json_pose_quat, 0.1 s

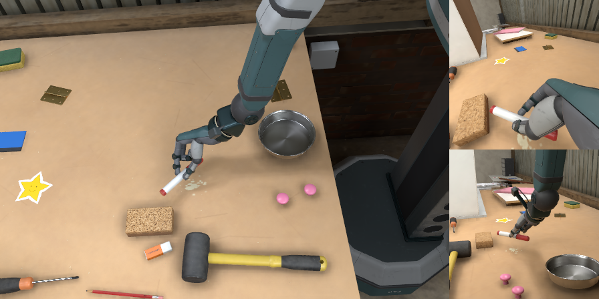R 691 141 55, 35 62 -70, 76 -63 -18, 4, tips 15 33 124, 16 59 126, 7 45 63. Camera 559 661 927, 2 -55 -83, -100 4 -5
{"arm": {"position": [0.691, 0.141, 0.055], "rotation": [0.237, -0.848, -0.360, -0.309], "gripper": 0.004, "thumb": [0.015, 0.033, 0.124], "index": [0.016, 0.059, 0.126], "middle": [0.007, 0.045, 0.063]}}

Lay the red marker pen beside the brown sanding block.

{"arm": {"position": [0.702, 0.142, 0.056], "rotation": [0.264, -0.863, -0.314, -0.294], "gripper": 0.000, "thumb": [0.016, 0.043, 0.121], "index": [0.017, 0.049, 0.122]}}
